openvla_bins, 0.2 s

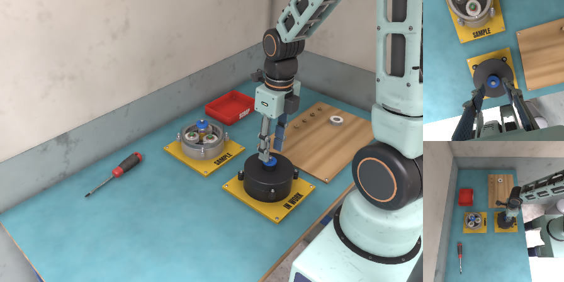R 153 18 942, 1 80 60, 70 -44 57, 48. Base. Camera 1583, -1 -80 -60

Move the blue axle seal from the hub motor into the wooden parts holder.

128 131 131 128 128 128 89 128 128 128
